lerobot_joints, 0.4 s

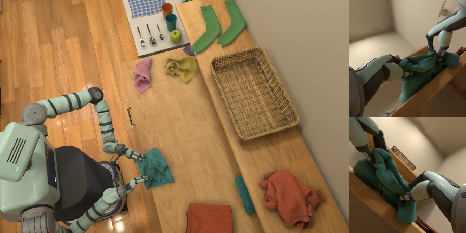R joints 0 12 -23 117 -87 -23 101, 492 -136 841, 91 10 -40, 40 4 92, 3, tips 13 29 106, 18 45 106, 4 44 107. L joints 70 36 -103 104 -41 -87 153, 493 -34 836, 75 -55 -37, -30 22 -93, 0, tips 20 -48 102, 17 -66 106, 1 -46 109. Torso joints 185. Base. Camera 619 -371 2130, 8 37 -93, 96 -28 -4
{"right_j1.pos": -0.4, "right_j2.pos": 12.5, "right_j3.pos": -22.9, "right_j4.pos": 116.8, "right_j5.pos": -87.1, "right_j6.pos": -22.8, "right_j7.pos": 101.3, "right_grip.pos": 3, "right_thumb_x.pos": 12.8, "right_thumb_y.pos": 29.4, "right_thumb_z.pos": 106.4, "right_index_x.pos": 18.4, "right_index_y.pos": 44.9, "right_index_z.pos": 106.3, "right_middle_x.pos": 4.0, "right_middle_y.pos": 44.5, "right_middle_z.pos": 106.8, "left_j1.pos": 70.3, "left_j2.pos": 36.1, "left_j3.pos": -102.8, "left_j4.pos": 104.0, "left_j5.pos": -40.5, "left_j6.pos": -87.0, "left_j7.pos": 153.5, "left_grip.pos": 0, "left_thumb_x.pos": 20.1, "left_thumb_y.pos": -48.5, "left_thumb_z.pos": 101.7, "left_index_x.pos": 16.6, "left_index_y.pos": -65.9, "left_index_z.pos": 105.7, "left_middle_x.pos": 1.4, "left_middle_y.pos": -45.9, "left_middle_z.pos": 108.5, "t1.pos": 185.1, "forward.pos": 0.0, "left.pos": 0.0, "turn_left.pos": 0.0}

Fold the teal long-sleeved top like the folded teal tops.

{"right_j1.pos": 4.7, "right_j2.pos": 14.3, "right_j3.pos": -23.2, "right_j4.pos": 121.3, "right_j5.pos": -57.1, "right_j6.pos": -29.7, "right_j7.pos": 76.4, "right_grip.pos": 0, "right_thumb_x.pos": 17.6, "right_thumb_y.pos": 70.5, "right_thumb_z.pos": 84.3, "right_index_x.pos": 14.7, "right_index_y.pos": 19.4, "right_index_z.pos": 93.2, "right_middle_x.pos": 4.3, "right_middle_y.pos": 29.9, "right_middle_z.pos": 98.6, "left_j1.pos": 75.6, "left_j2.pos": 39.1, "left_j3.pos": -101.4, "left_j4.pos": 107.8, "left_j5.pos": -35.4, "left_j6.pos": -82.6, "left_j7.pos": 150.6, "left_grip.pos": 0, "left_thumb_x.pos": 17.5, "left_thumb_y.pos": -72.3, "left_thumb_z.pos": 86.1, "left_index_x.pos": 17.1, "left_index_y.pos": -50.2, "left_index_z.pos": 102.7, "left_middle_x.pos": 5.3, "left_middle_y.pos": -26.2, "left_middle_z.pos": 97.1, "t1.pos": 185.2, "forward.pos": 0.1, "left.pos": 0.0, "turn_left.pos": 0.0}
